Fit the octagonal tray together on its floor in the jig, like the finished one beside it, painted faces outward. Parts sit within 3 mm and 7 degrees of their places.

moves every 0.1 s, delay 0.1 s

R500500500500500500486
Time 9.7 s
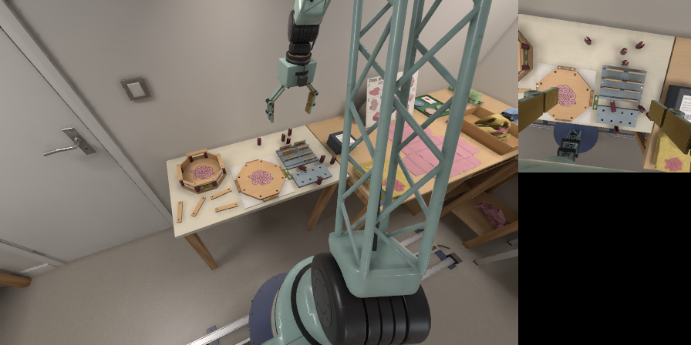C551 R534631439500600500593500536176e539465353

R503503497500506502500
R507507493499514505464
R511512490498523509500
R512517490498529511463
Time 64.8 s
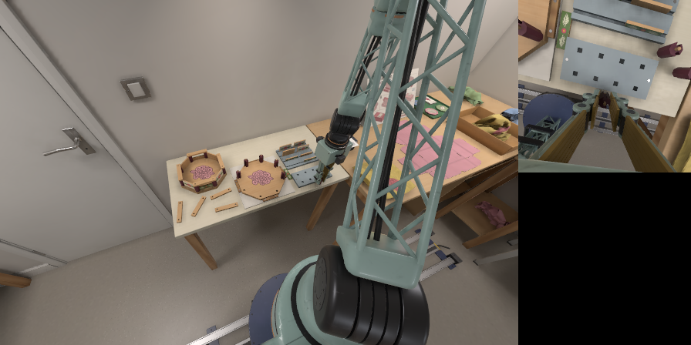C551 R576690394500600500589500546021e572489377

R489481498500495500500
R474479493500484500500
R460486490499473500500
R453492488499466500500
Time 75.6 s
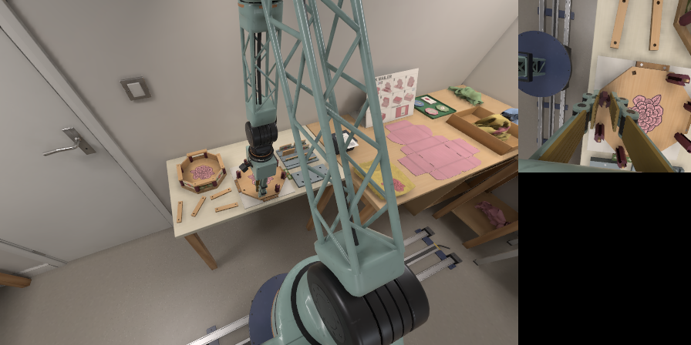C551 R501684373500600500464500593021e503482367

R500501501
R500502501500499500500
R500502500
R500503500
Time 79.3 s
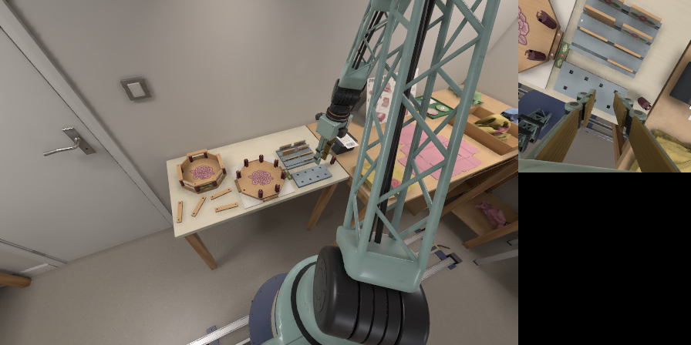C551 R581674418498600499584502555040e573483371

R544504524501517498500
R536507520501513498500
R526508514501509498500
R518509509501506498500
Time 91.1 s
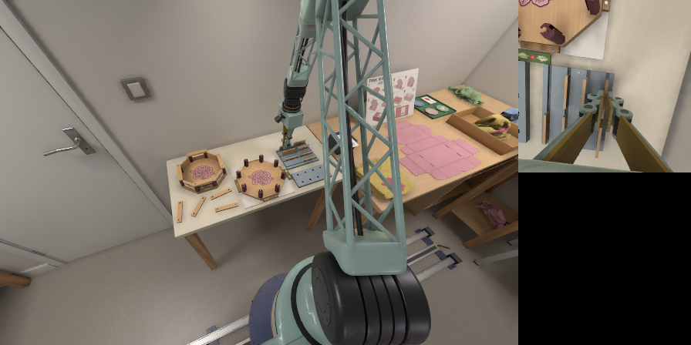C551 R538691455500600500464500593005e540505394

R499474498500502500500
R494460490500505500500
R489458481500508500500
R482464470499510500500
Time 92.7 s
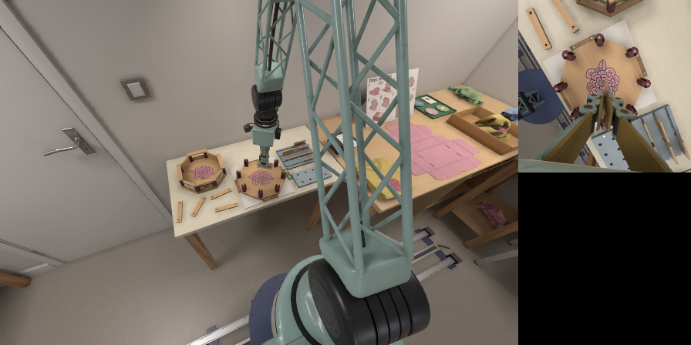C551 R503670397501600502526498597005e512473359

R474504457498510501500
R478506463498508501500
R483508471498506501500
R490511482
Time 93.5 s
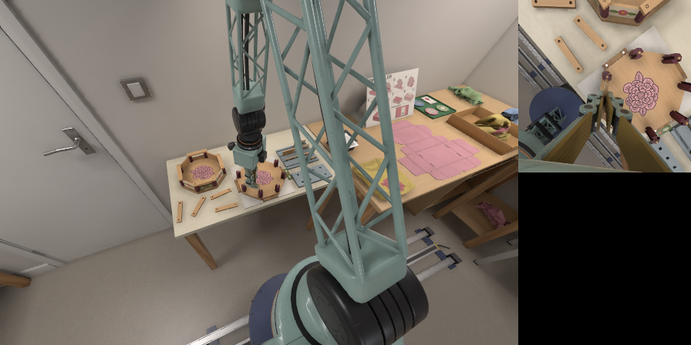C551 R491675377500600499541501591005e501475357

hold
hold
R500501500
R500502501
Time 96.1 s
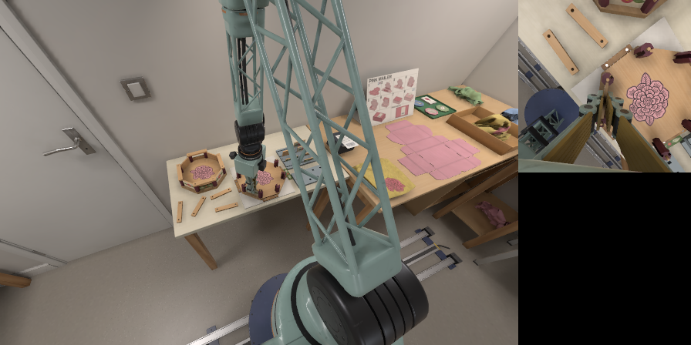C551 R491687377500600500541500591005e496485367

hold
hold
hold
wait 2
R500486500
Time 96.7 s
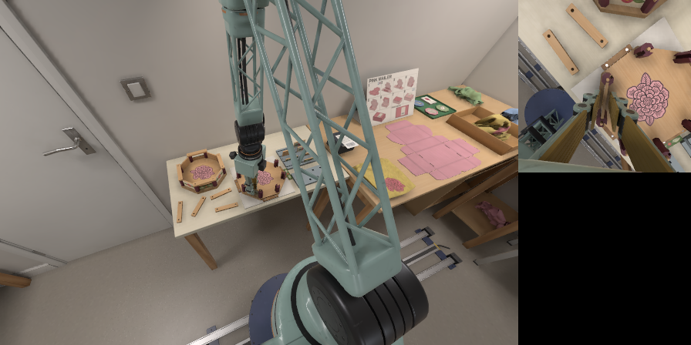C551 R491687377500600500541500591020e496485367

R502472503500499500500
R511464514500496500500
R520470528500492500503
R528482539499489500500
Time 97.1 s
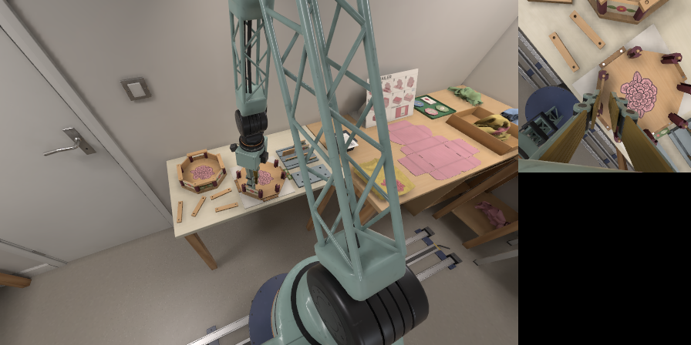C551 R495675383500600500536500593021e505475359

R532491542500487500503
R533500545500486499500
R534503545501485499500
R534504546501484499500
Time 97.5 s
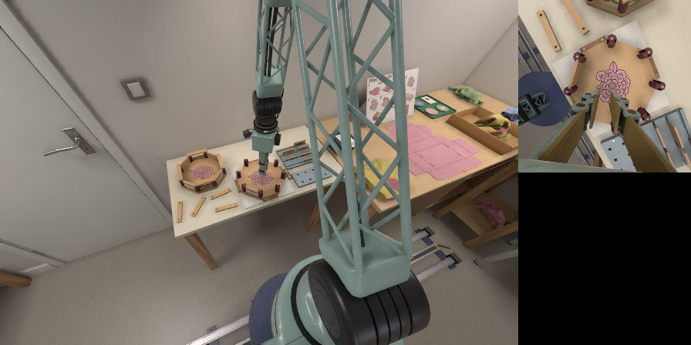C551 R510673403499600499513501599024e518476365

R534505545501484499500
R533504545502484498500
R533504545502484498503
R534504545502484499500
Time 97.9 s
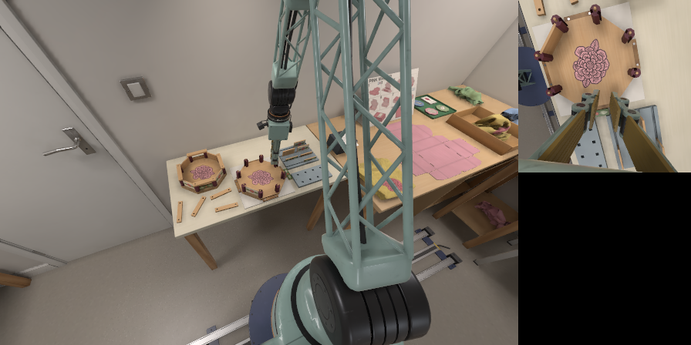C551 R521674418499600498493502600026e528481373

R534505545502484499500
R533506544502486499500
R531507541502487499500
R527509536502490499500
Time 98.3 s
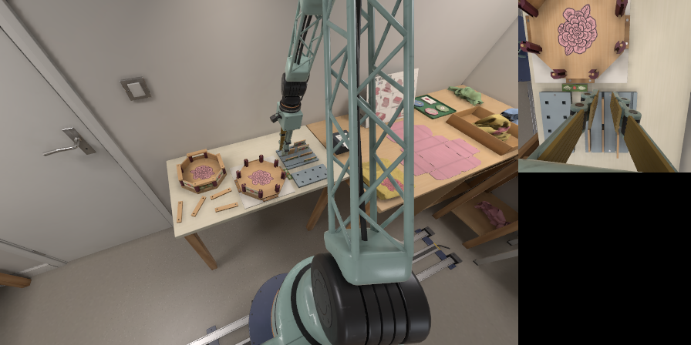C551 R534676436499600498473501596027e538488380

R522511530502492499500
R514513521502495499500
R509513512502497499500
R504508505502498499500
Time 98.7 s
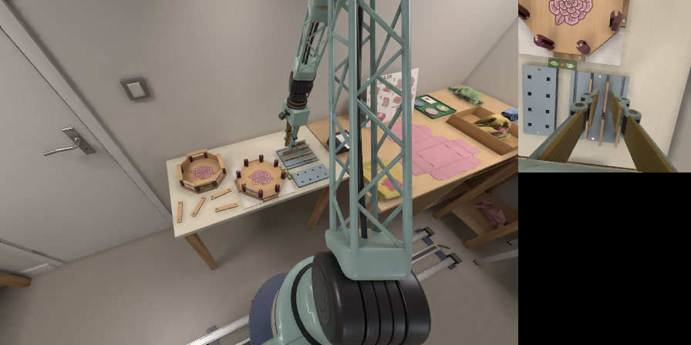C551 R541681445499600498465501594027e543495386

hold
hold
hold
R500513500
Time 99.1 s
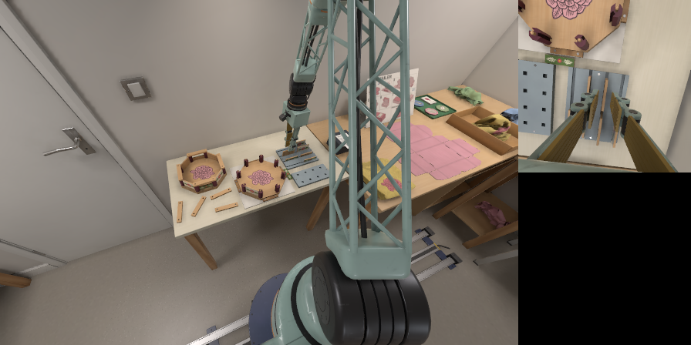C551 R542681445499600500464500593027e542495386

R500523500
R499526500
R499517500
R500508500
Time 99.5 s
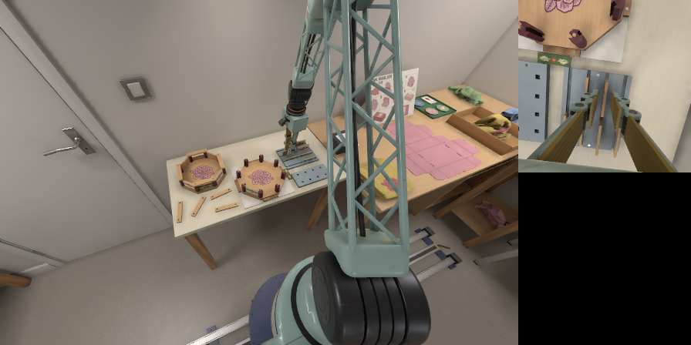C551 R541690445500600499464500593027e542501391

hold
hold
R500499500501500500473
hold
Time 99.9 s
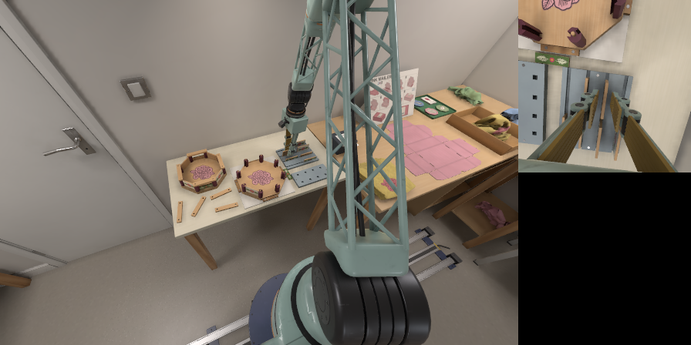C551 R541691445500600500464500593027e542501391

hold
hold
hold
hold
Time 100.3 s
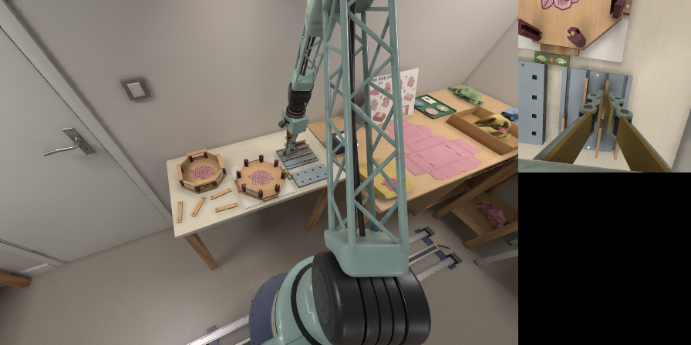C551 R541691446500600500464499593005e542501391

hold
hold
R498490498500502500500
R493479495500505500500
R482472488500513500500
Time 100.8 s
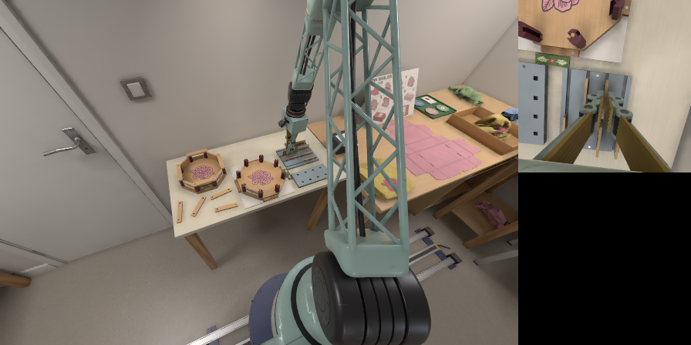C551 R540687445499600501467499594005e542498389

R471474480499521499500
R463478475498529499500
R460480473499533500500
R461484474499532501500
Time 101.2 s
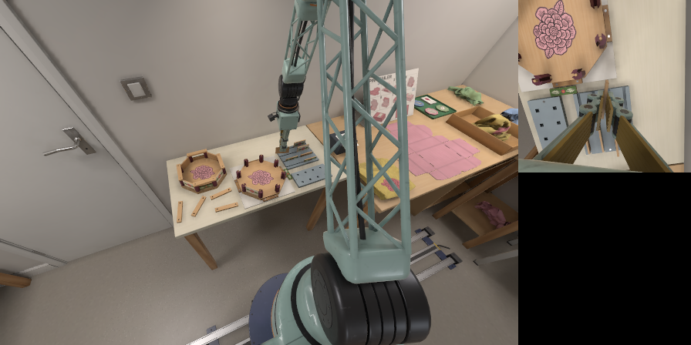C551 R527677435501600501504499600005e531488380

R464485476499529501500
R470490479498523502500
R476496483498516502500
R485504490498509502500
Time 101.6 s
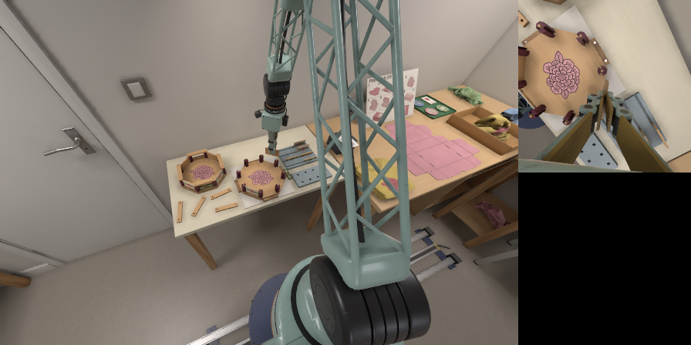C551 R514673427501600501537499593005e523483373

R492508495499504501500
R498507499
hold
hold
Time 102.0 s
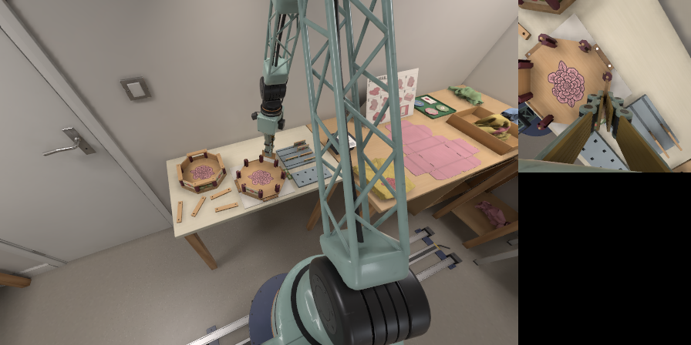C551 R512675425500600500540500592005e522484374

R500502500
R500503500
R500504500
R500503500
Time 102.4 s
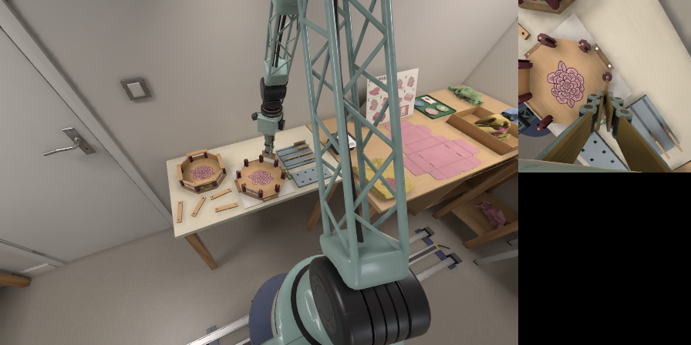C551 R512676425500600500540500592005e522485375

R500503500
R500503500
hold
R500501500
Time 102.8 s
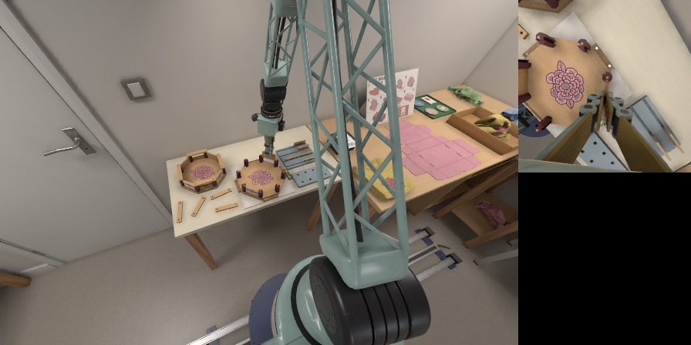C551 R512677425500600500540500592005e522486376

hold
hold
R500507500
R500514500
R500518500
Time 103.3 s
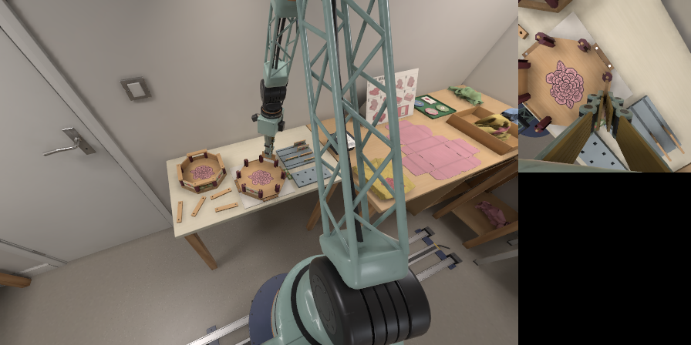C551 R512679426500600500540500592005e521487378

R500517500
R500514500
R500512500
R500508500
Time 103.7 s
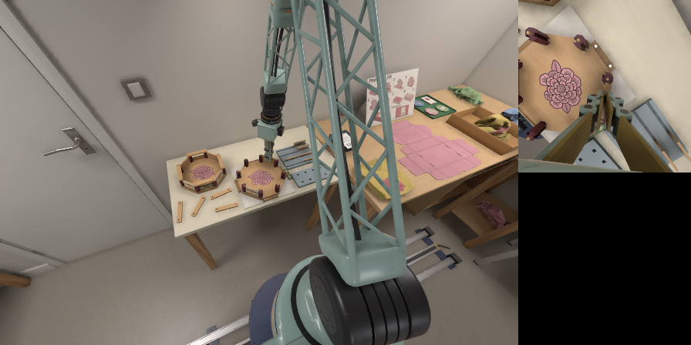C551 R512685425500600500540500592005e521492382

R500505500
hold
hold
R500501500500500500514
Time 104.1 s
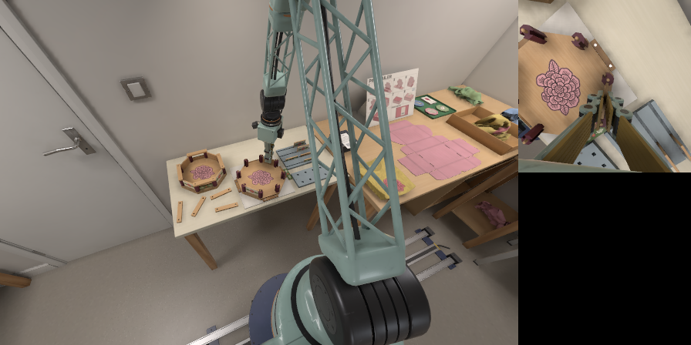C551 R512687425500600500540500592005e520493382

hold
hold
hold
hold
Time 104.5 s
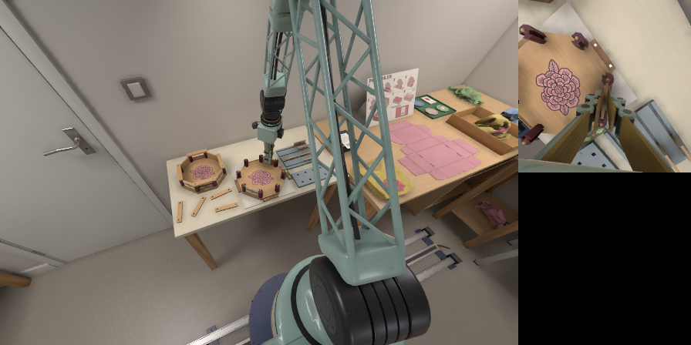C551 R512687425500600500540500592020e520493383

hold
hold
hold
R501486500
R503472502
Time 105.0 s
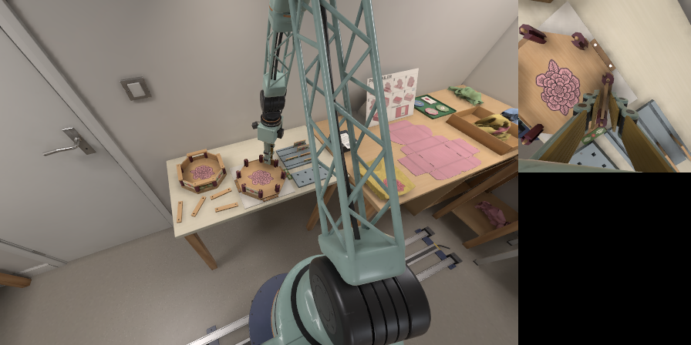C551 R512686425500600500540500592020e521492381

R514465511500495500500
R525472521499489500504
R535485529499484500500
R540494532500481500506
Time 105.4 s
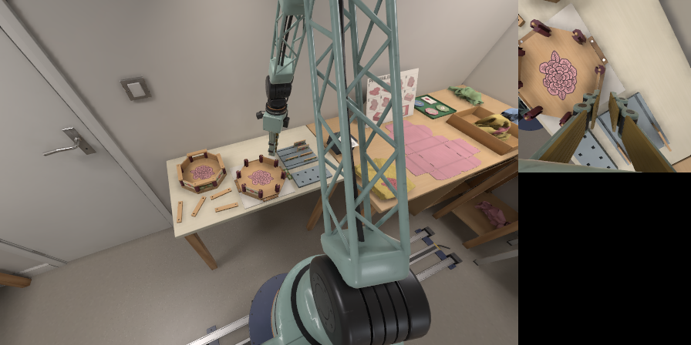C551 R521674433500600500528500596020e528486377

R542503535500479500500
R543505535500479499500
R542506534501479499500
R541507534502478499500
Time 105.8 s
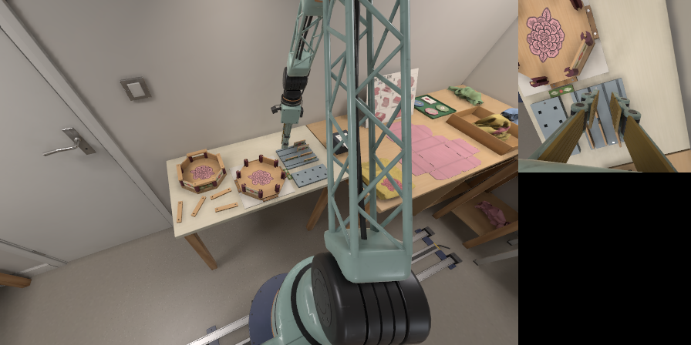C551 R538675446499600499498501600026e541491383

R541508533502479499500
R538508531501482499500
R533508527501486499500
R528509523502489499500
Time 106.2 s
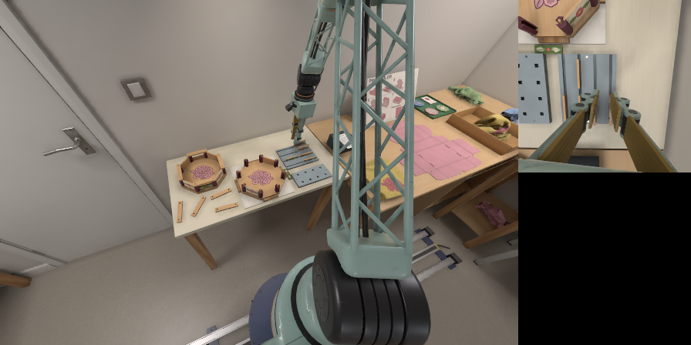C551 R553678459499600498472501596026e551499390

R520510516502492498500
R513510511502495498500
R505506505
hold
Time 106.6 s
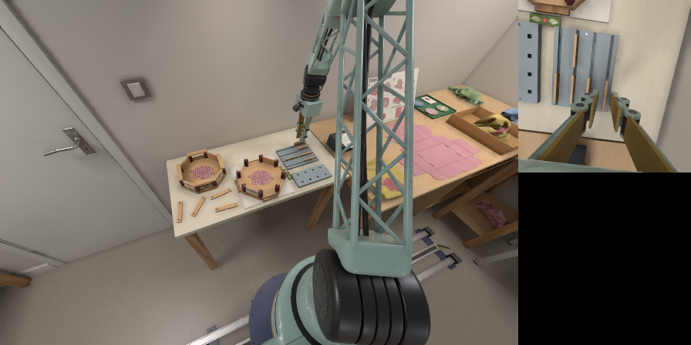C551 R560682464500600499464501593026e554503393

R500500500
hold
hold
hold
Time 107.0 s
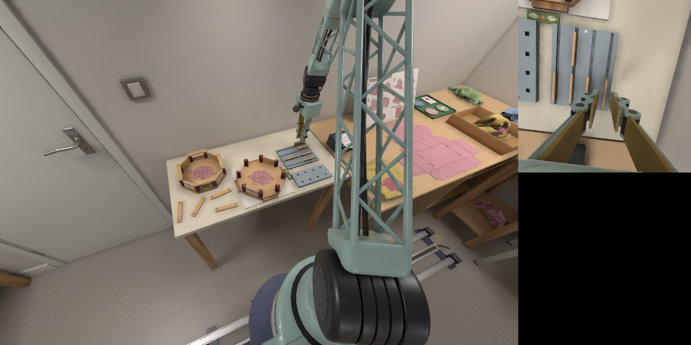C551 R560682464500600500464500593026e554503393

R500511500
R500522500
R500525500
R500517500
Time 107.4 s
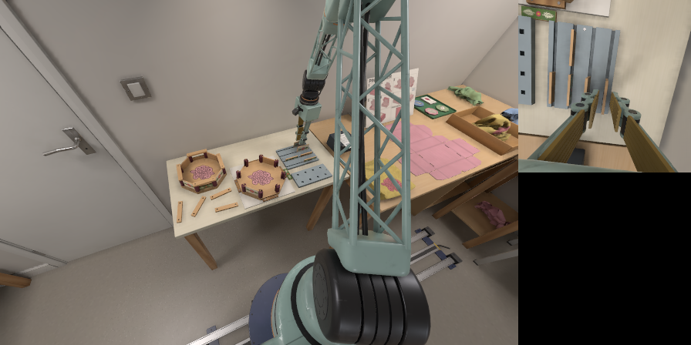C551 R560689464500600499464501593026e554508396

R500508500
hold
hold
R500499500500500500474
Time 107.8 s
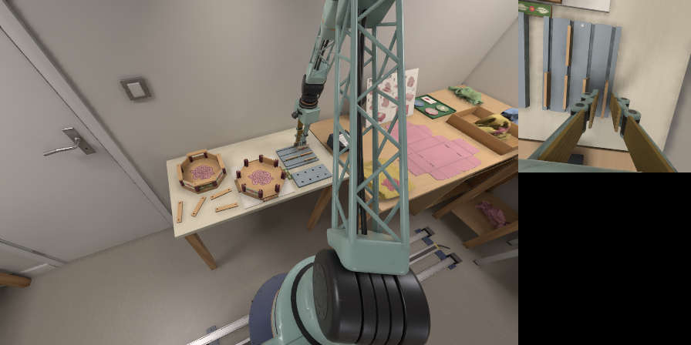C551 R560691464500600500464500593026e554509397

hold
hold
hold
hold
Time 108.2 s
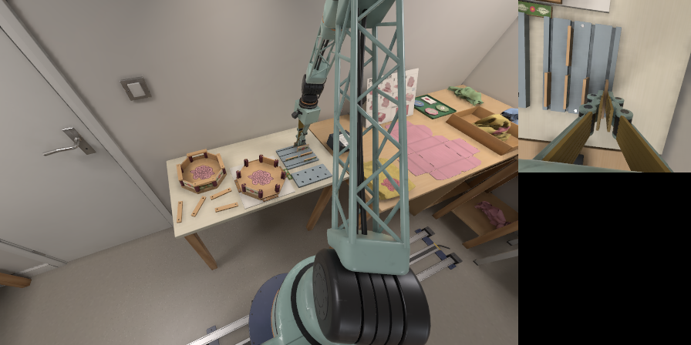C551 R560691464500600500464500593005e554509397

hold
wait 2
R498487499500502500500
R493474496500506500500
R480466487500515500500
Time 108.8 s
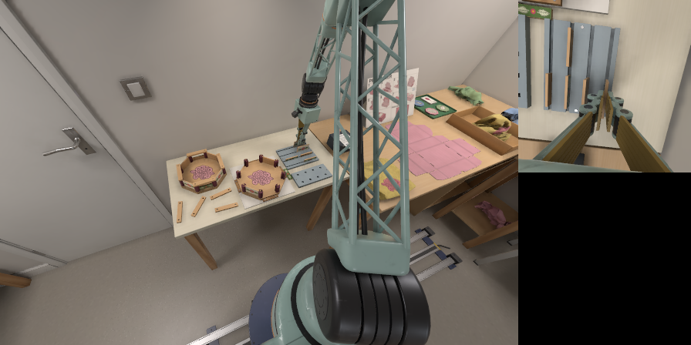C551 R558684463500600501470499595005e553505394

R467471478500524500500
R457479473499531500500
R454485471499534501500
R455491472498535501500
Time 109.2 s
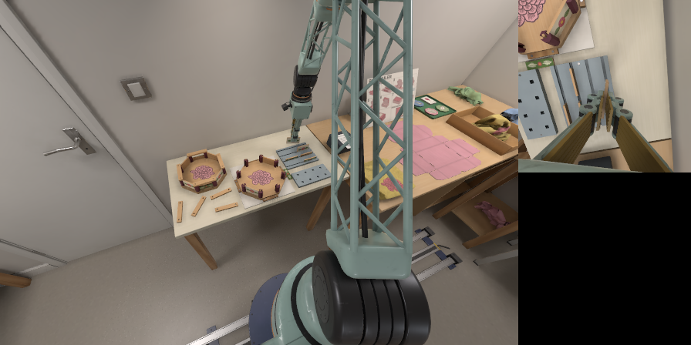C551 R543676453501600502508498600005e543494385

R458493473498536501500
R459493474498536501500
R460495474499536502500
R460494475499535502500
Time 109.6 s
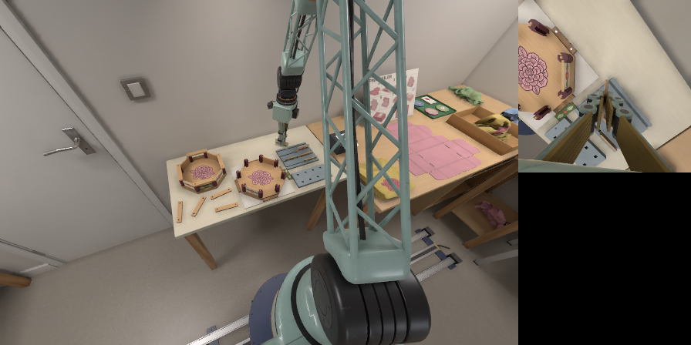C551 R526673442501600501556499583005e531488380

R461494476499536501500
R461495475498536501500
R461494475499535501500
R460493475499535502500
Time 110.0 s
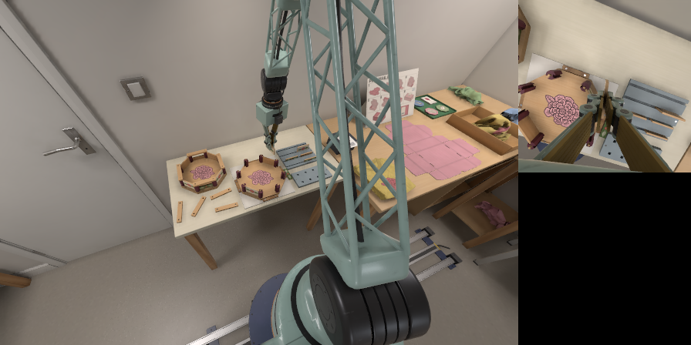C551 R510671432501600501589499545005e521484374

R459494475499535502500
R458494474499535501500
R456495473499534501500
R455498471499533501500
